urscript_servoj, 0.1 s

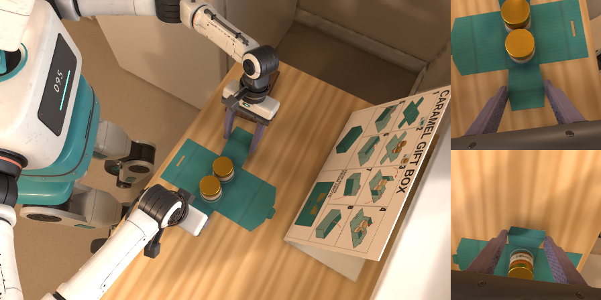R joints 120 58 -122 120 -79 66 -3, 411 -217 50, 9 17 -98, -87 50 0, 68. L joints 83 8 -74 59 93 -93 -70, 528 -15 49, -16 -27 -95, -86 50 0, 68. Torso joints 311. Base. Camera 526 -416 925, -4 39 -92, 100 3 -3
servoj([2.0970, 1.0113, -2.1324, 2.0999, -1.3709, 1.1549, -0.0593]) # right
rq_move(120) # right
servoj([1.4456, 0.1373, -1.2889, 1.0230, 1.6249, -1.6221, -1.2166]) # left
rq_move(120) # left
set_torso([0.311])
set_base([0.000, 0.000, 0.0000])

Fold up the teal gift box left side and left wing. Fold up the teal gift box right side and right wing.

servoj([2.1043, 1.0148, -2.0991, 2.0971, -1.3493, 1.1243, -0.0612]) # right
rq_move(123) # right
servoj([1.4293, 0.1542, -1.2480, 0.9940, 1.7361, -1.6053, -1.2573]) # left
rq_move(123) # left
set_base([0.000, 0.000, 0.0002])
